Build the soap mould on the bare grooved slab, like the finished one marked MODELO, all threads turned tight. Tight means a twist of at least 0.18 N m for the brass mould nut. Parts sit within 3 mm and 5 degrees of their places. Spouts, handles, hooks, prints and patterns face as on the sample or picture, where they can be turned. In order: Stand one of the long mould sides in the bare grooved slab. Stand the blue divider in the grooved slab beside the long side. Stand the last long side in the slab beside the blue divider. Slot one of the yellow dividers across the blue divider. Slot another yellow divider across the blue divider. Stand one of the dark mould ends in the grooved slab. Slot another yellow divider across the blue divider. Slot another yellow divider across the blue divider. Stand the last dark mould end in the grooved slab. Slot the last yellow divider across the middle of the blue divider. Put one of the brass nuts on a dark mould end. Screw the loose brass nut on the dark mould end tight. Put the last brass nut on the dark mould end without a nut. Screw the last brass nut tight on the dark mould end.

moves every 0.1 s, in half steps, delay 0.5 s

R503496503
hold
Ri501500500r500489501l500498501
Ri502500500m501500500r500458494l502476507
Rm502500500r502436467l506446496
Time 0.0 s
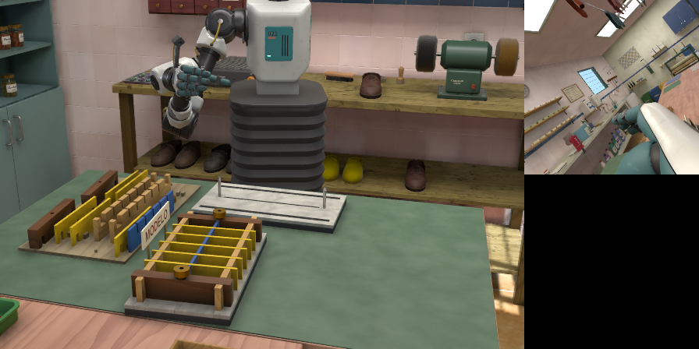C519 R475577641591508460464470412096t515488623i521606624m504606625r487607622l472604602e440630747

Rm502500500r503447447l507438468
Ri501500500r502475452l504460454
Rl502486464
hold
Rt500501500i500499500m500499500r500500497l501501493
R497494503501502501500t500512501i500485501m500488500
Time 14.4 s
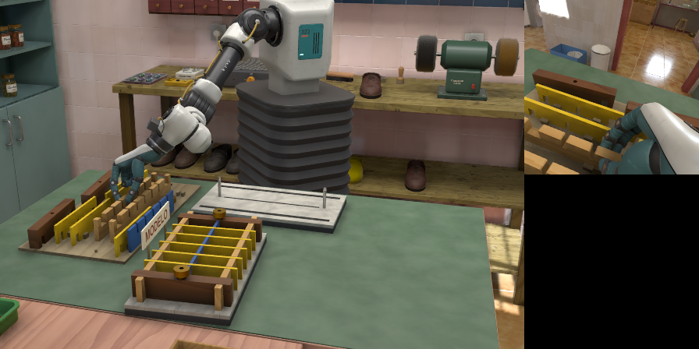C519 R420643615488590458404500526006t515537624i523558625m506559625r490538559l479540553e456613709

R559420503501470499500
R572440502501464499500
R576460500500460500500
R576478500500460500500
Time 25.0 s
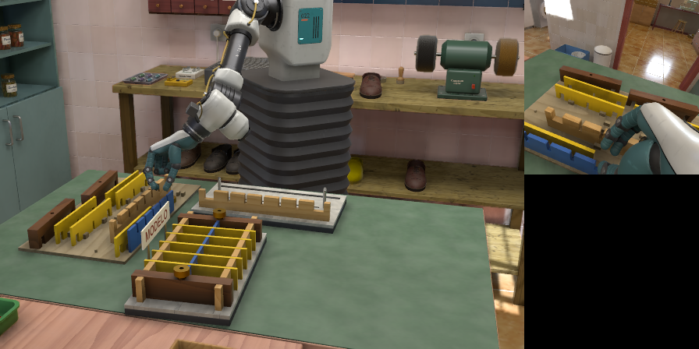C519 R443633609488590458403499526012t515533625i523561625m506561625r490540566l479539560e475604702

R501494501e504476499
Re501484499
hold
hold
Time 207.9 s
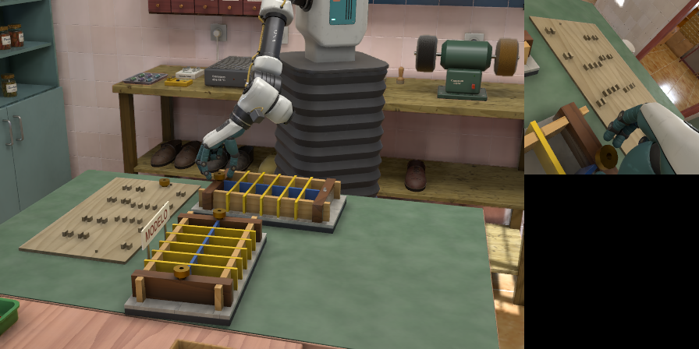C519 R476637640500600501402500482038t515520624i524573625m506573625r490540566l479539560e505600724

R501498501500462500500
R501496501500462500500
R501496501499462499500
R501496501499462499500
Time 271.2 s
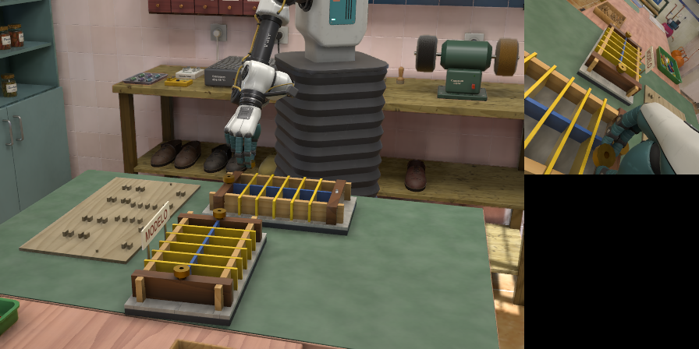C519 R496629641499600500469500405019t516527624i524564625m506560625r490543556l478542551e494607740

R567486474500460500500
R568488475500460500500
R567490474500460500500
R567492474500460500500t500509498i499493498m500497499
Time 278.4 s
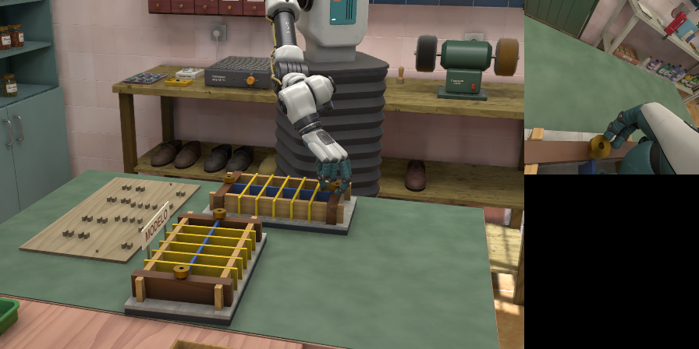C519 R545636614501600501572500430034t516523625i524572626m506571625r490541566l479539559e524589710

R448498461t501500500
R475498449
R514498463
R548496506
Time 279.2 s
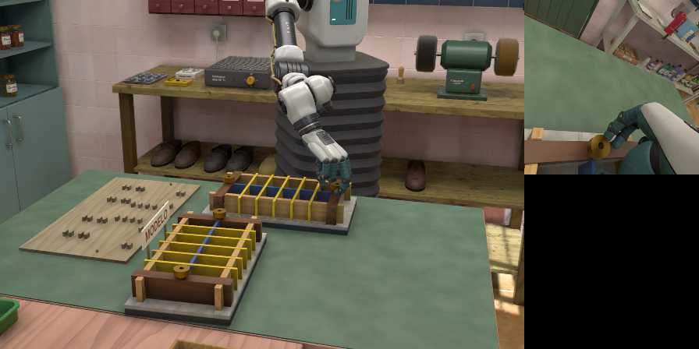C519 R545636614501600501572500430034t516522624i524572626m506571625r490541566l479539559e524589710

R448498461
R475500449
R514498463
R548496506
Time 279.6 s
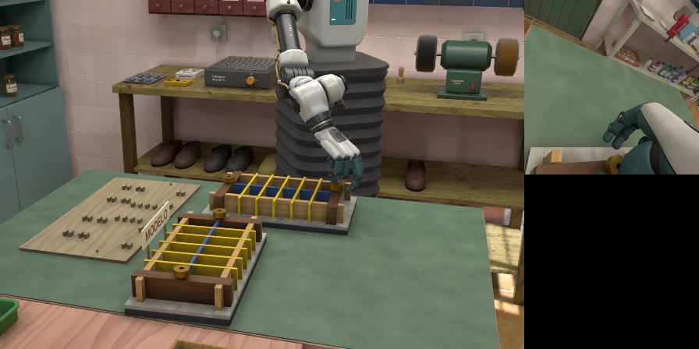C519 R551636621500600500572500430035t515521625i524571626m506571625r490541566l479539559e528593714

R553492543
R524496558
R488496542t504505499
R455498500
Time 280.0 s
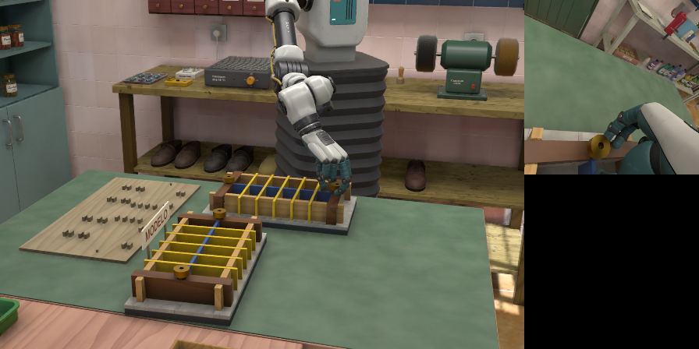C519 R545637614501600501572500430034t516523625i524572626m506571625r490541566l479539559e524589710

R451498461t500501500
R475498449
R513498462
R547496505
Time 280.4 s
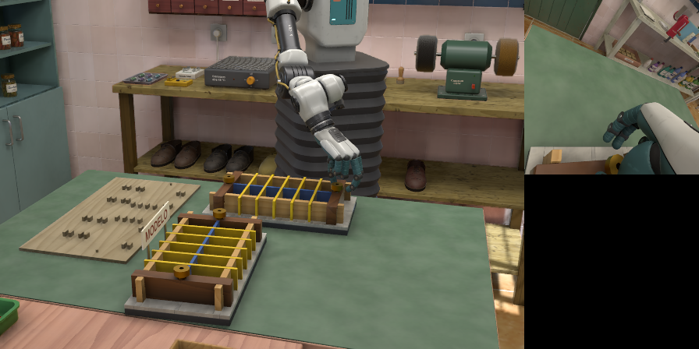C519 R551636621500600500572500430035t515521625i524571626m506571625r490541566l479539559e528593714

R555494544
R525496560
R490494544t505505499
R455498500t501502500
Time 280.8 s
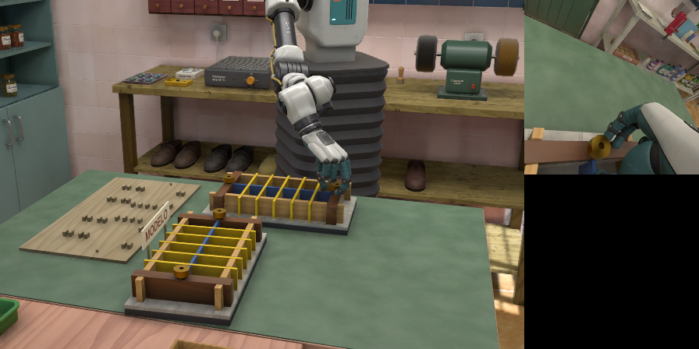C519 R545637614501600501572500430034t515523625i524572626m506571625r490541566l479539559e524589710

R449500460
R475500449
R514498463
R547494505
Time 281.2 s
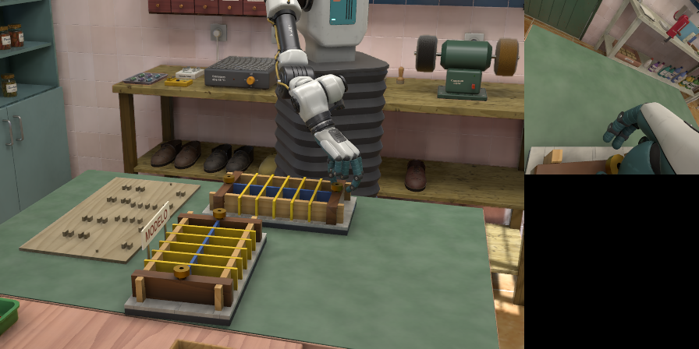C519 R551636621500600500572500430034t515522625i524571626m506571625r490541566l479539559e528593714

R553492543
R524496558
R490496544t505505499
R455498500
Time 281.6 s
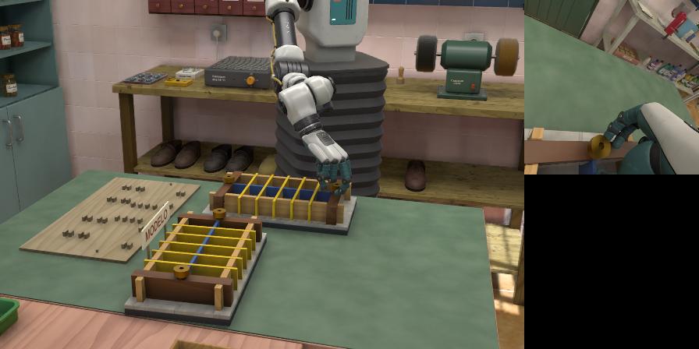C519 R545637614501600501572500430034t515523625i524572626m506571625r490541566l479539559e524589710

R448498461t500500499
R473498447
R513498462
R547496505
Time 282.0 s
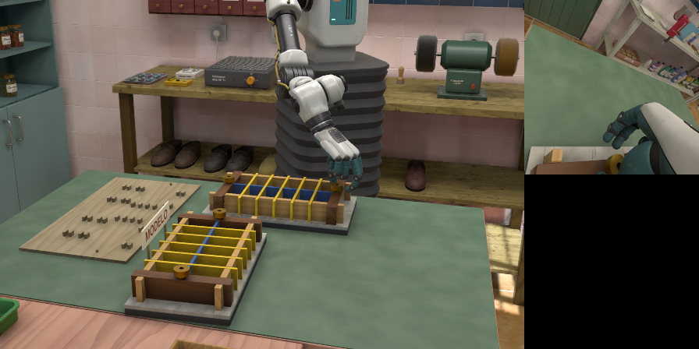C519 R551636621500600500572500430034t514522625i524571626m506571625r490541566l479539559e528593714

R553494543
R524496558t502501501
R490494544t505505501
R455498500t502502500
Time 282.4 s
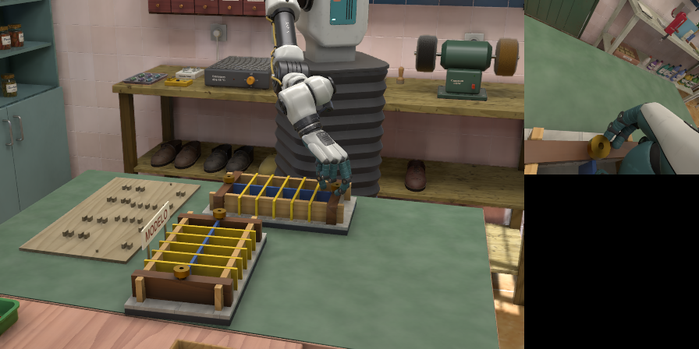C519 R545637614501600501572500430034t515522624i524572626m506571625r490541566l479539559e524589710

R448500461t500501500
R475498449
R514498463
R547494505
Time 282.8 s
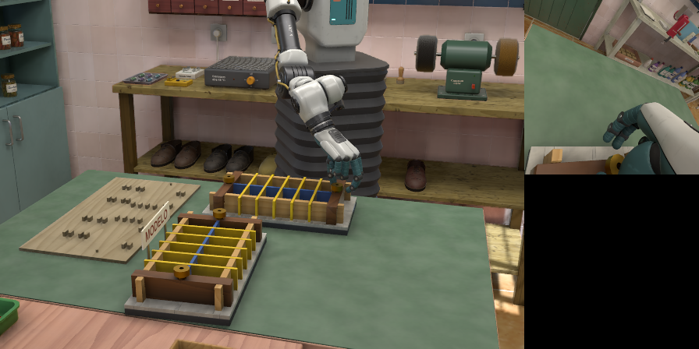C519 R551636621500600500572500430035t514521624i524571626m506571625r490541566l479539559e528593714

R553494543
R525496557
R488494542t505505500
R455496500t502502500
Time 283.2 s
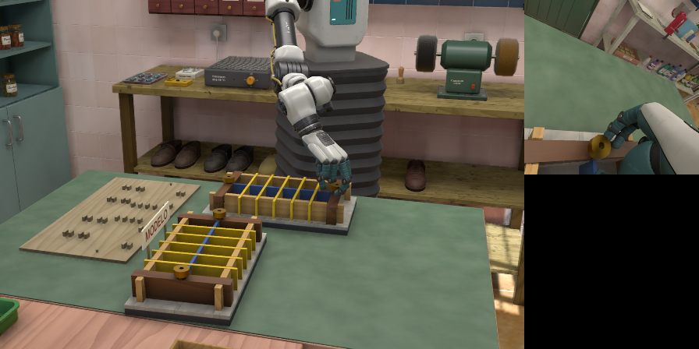C519 R545637614501600501572500430034t515522625i524572626m506571625r490541566l479539559e524589710

R449500463
R478500449
R513498462
R547494505
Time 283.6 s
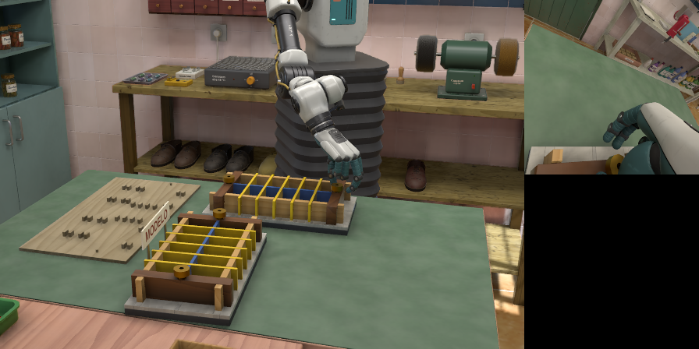C519 R551636621500600500572500430035t514521625i524571626m506571625r490541566l479539559e528593714

R552494541
R521496538
R486494511
R473496496
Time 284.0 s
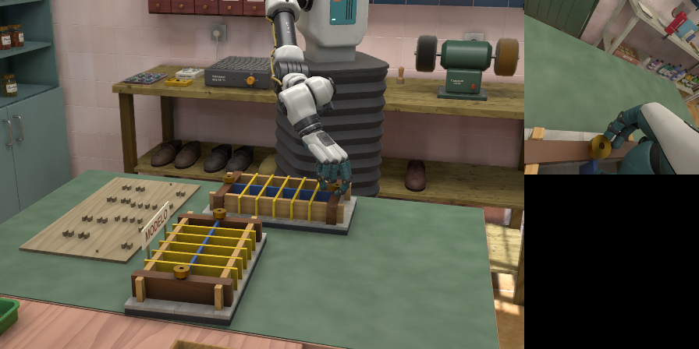C519 R545637614501600501572500430034t515523625i524572626m506571625r490541566l479539559e524589710

hold
R499498501
hold
hold
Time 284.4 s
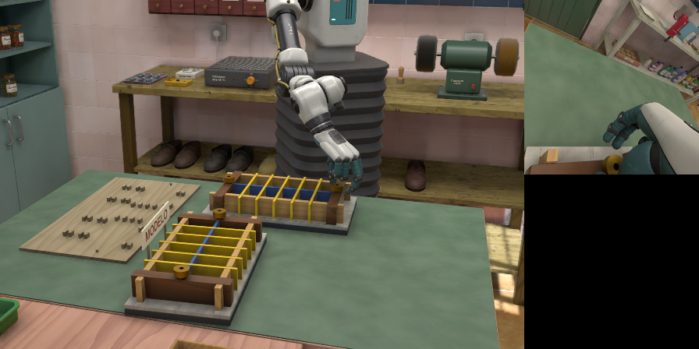C519 R551636619500600500571500430035t515521625i524571626m506571625r490541566l479539559e528592713

hold
hold
R500496503
hold
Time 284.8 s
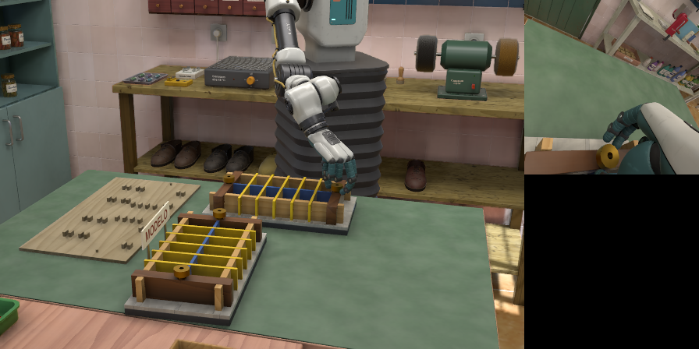C519 R548637618500600500572500430034t515522625i524571626m506571625r490541566l479539559e526591712

hold
hold
R506496523
R507494535499502501500
R486496508
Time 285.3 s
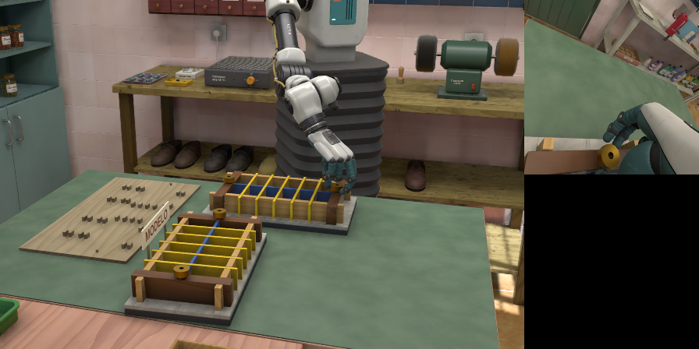C519 R548637618500600500571500430034t515522625i524571626m506571625r490541566l479539559e526591712

R463496469
R478498452
R510498462
R545496503
R553494540
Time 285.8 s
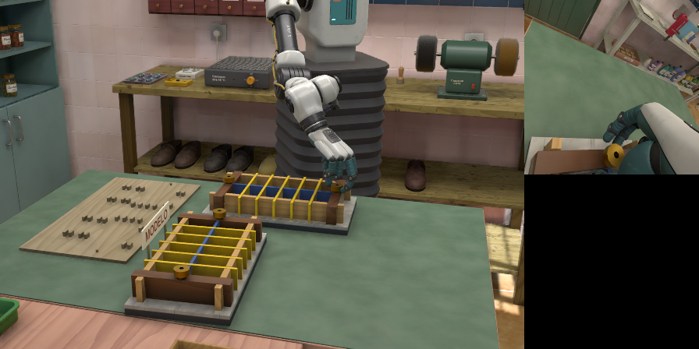C519 R549636621500600500571500430035t515522625i524571626m506574626r490541566l479539559e526595716

R525496557
R488494542t503505499
R455498500
R448500461t500500499
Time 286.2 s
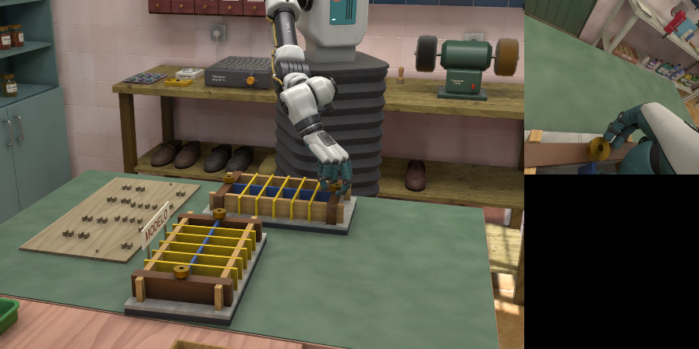C519 R546637614500600500571500429034t515522625i524572626m506571625r490541566l479539559e526588709

R473500447t500499500
R513498462
R547494505
R552494544
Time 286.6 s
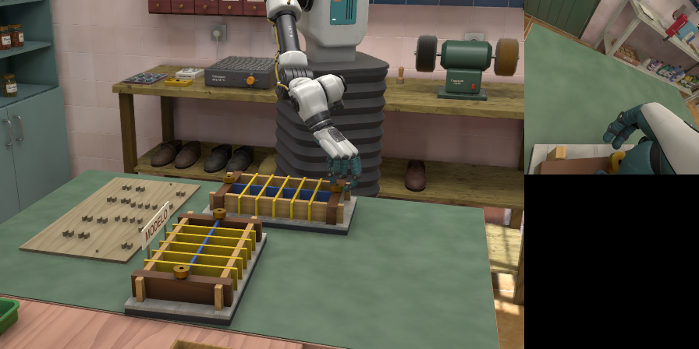C519 R550636622500600499571500429034t515522625i524571626m506571625r490541566l479539559e527595716

R525496557
R488494542t503505500
R455498500t501502500
R449500463t500501500
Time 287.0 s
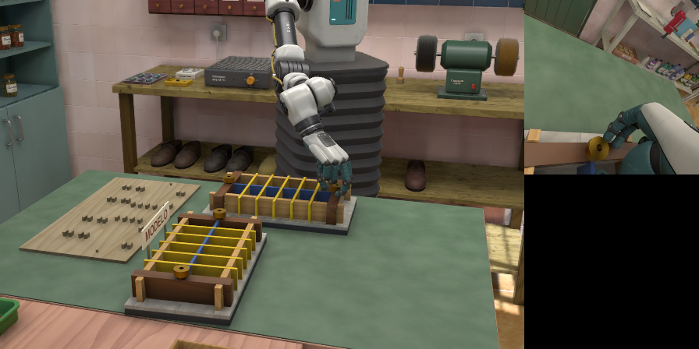C519 R546637614500600500571500430034t515522624i524572626m506571625r490541566l479539559e526587709

R475498449
R513498462
R547494505
R553494543
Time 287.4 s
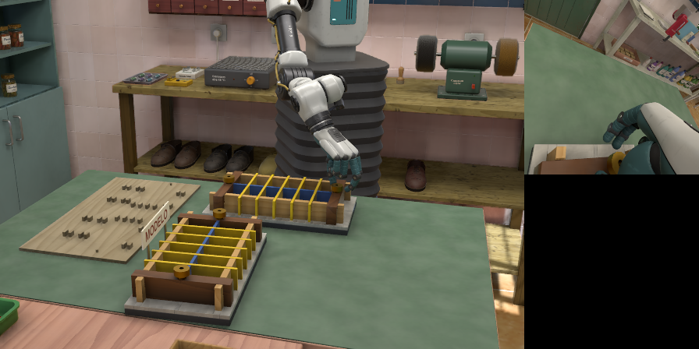C519 R550636622500600499571500429034t515522624i524571626m506571625r490541566l479539559e527595716

R525496557t502501500
R488494542t504505500
R455498500t501502500
R449500463
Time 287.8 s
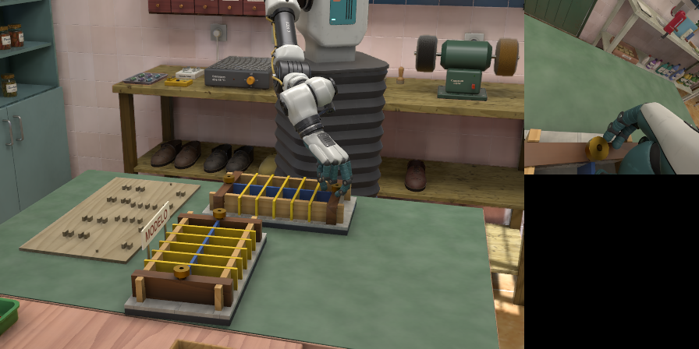C519 R546637614500600500571500429033t515523624i524572626m506571625r490541566l479539559e526587709

R475500449
R513498462
R547494505
R553492543t500499500
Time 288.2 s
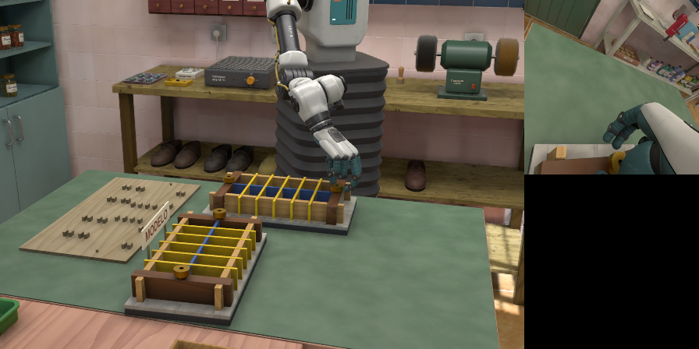C519 R550636622500600499571500429034t515522624i524571626m506571625r490541566l479539559e527595716

R525496557t502501500
R488494542t504505500
R455498500t501502500
R448498461
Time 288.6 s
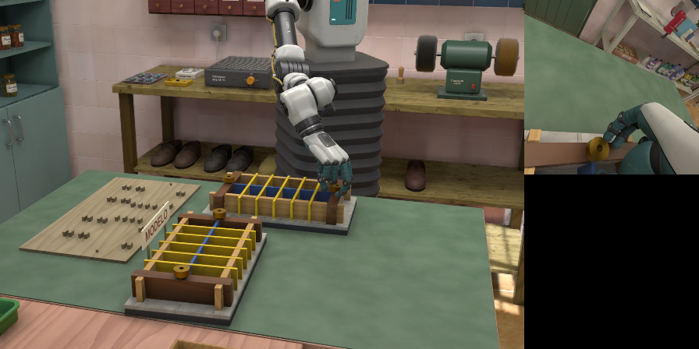C519 R546637614500600500571500430033t515523624i524572626m506571625r490541566l479539559e526587709

R473500447
R513498462
R548494506
R555492544
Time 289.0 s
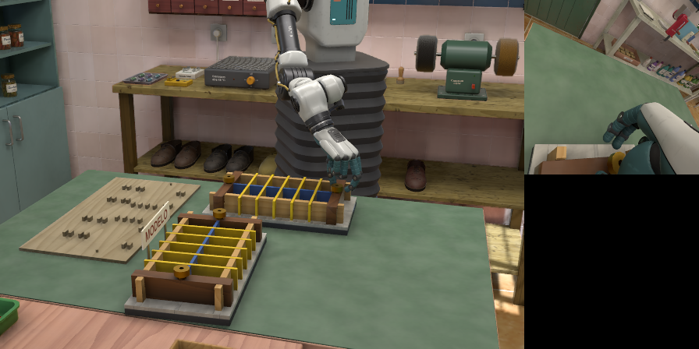C519 R550636622500600499571500429034t515522625i524571626m506571625r490541566l479539559e527595716

R524496558
R488496542
R455498500
R449498460
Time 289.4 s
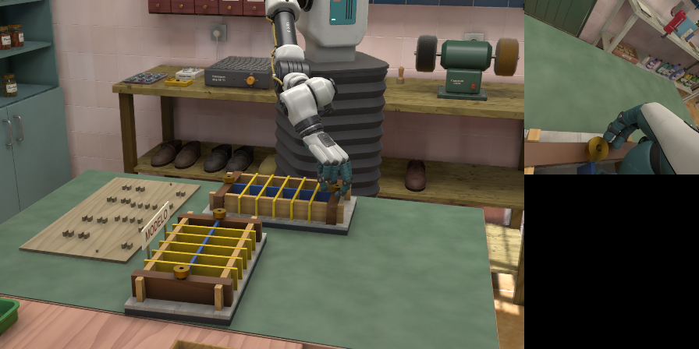C519 R546637614500600500571500429034t515523625i524572626m506571625r490541566l479539559e526587709

R473498447
R513498462
R547496505
R552494544
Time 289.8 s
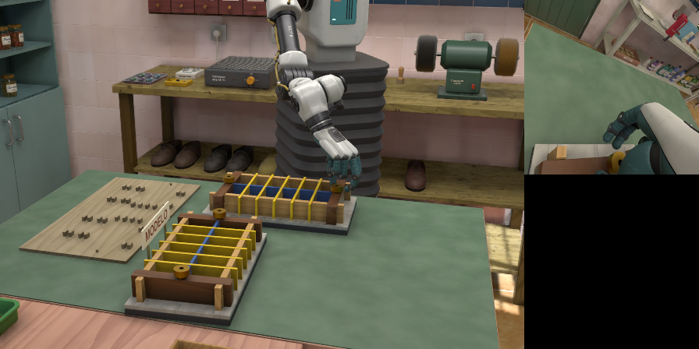C519 R550636622500600499571500429034t515522625i524571626m506571625r490541566l479539559e527595716

R524496558
R488494542
R455498500
R448500461
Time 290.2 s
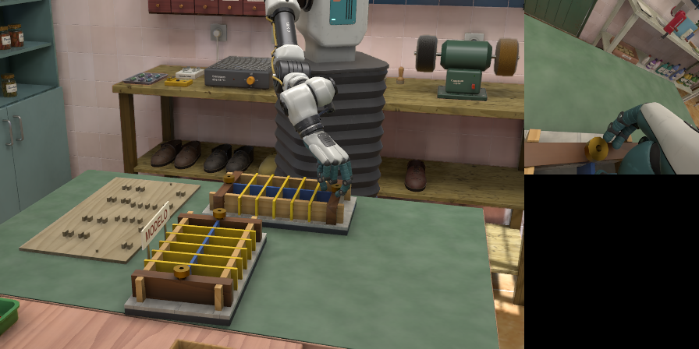C519 R546637614500600500571500430034t515522625i524572626m506571625r490541566l479539559e526587709

R475498449
R513496462
R548494506
R553494543
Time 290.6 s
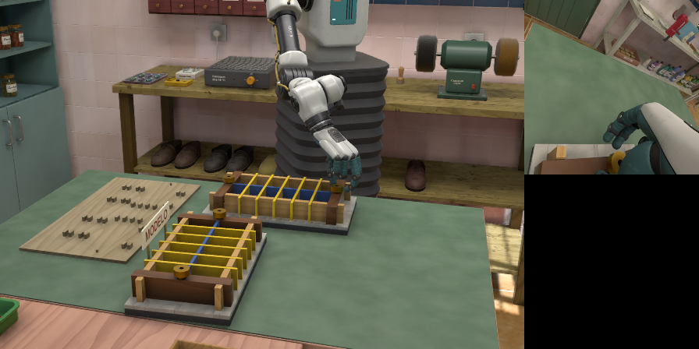C519 R550636622500600499571500429034t515522625i524571626m506571625r490541566l479539559e527595716

R525496557
R488494542
R453498501
R448500461
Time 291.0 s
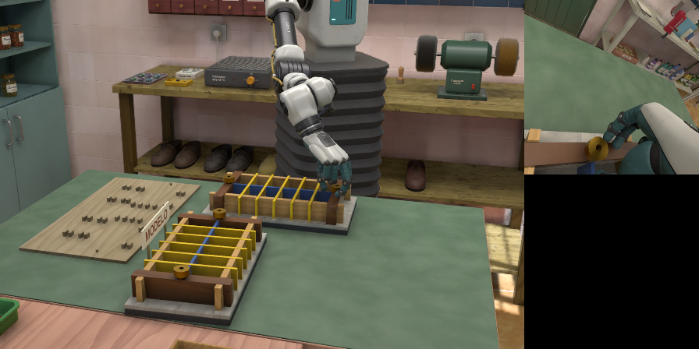C519 R546637614500600500571500429034t515522625i524572626m506571625r490541566l479539559e526588709

R473498447m499496499
R513498462m500496499
R547494505m500499500
R553492540
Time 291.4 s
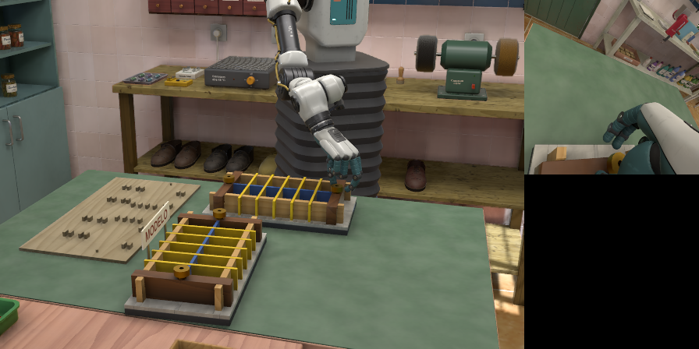C519 R551636622500600499571500429034t515522625i524571626m506571625r490541566l479539559e527595716

R520494537m500501500
R484494510t503505499
R472498494
R486500497t500501500
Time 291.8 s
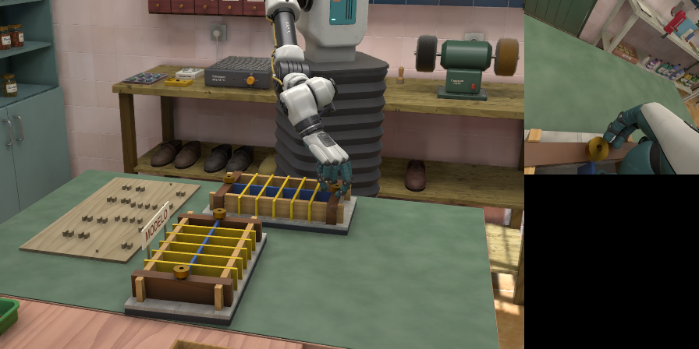C519 R546637614500600500571500429034t515522625i524572626m506571625r490541566l479539559e526588709

R499498501t500499500
hold
Rt500505500i500494500m500495500
Rt500505500
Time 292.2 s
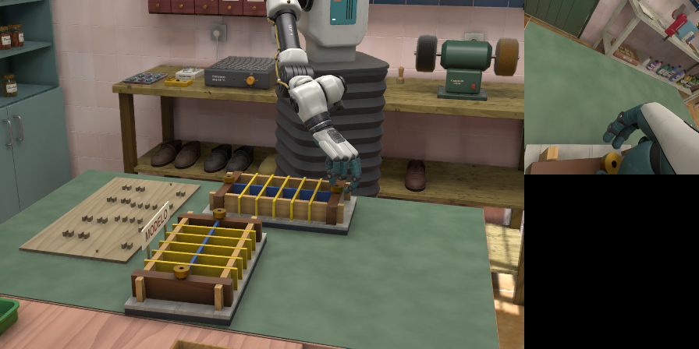C519 R550636619500600499571500429034t515522625i524571626m506571625r490541566l479539559e527592713

Ri500494500m500495500
Rt500504500i500494500m500495500
Rt500504500i500494500m500495500
Rt500501500i500498500m500499500
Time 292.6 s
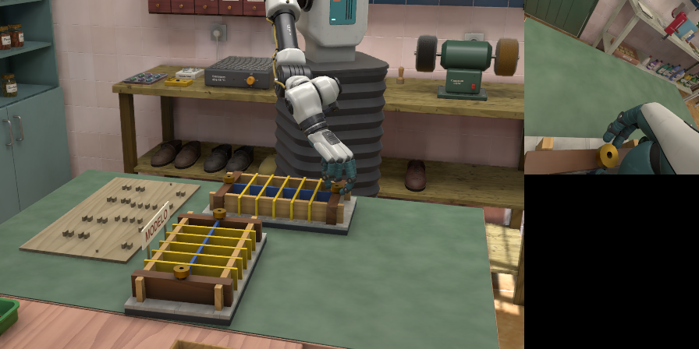C519 R548637618500600500571500429034t515523624i524571626m506571625r490541566l479539559e526592713

Rt500510497i499495498m500496498r500500499l500500499
Rt501520494i498491496m499492496r500500497l501500497
Rt502525491i498487495m499488495
Rr500500497
